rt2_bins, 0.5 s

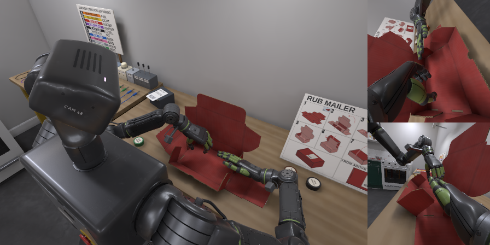R 426 -130 36, -37 59 -71, 35 80 48, 30, tips 55 104 74, 27 144 97, 4 154 102, -18 145 97, -41 124 85. L 465 39 74, 19 9 -98, -32 95 3, 42, tips 15 -19 124, 21 -76 125, 4 -76 125, -12 -77 122, -28 -78 109. Base. Camera -102 -349 797, 60 49 -64, 59 -80 -6

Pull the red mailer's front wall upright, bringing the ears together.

0 128 128 128 127 128 128 176 128 128 128 128 128 128 128 128 128 128 128 128 128 129 127 97 162 161 112 117 98 195 128 121 127 128 134 127 128 132 128 128 132 128 128 131 128 128 128 128
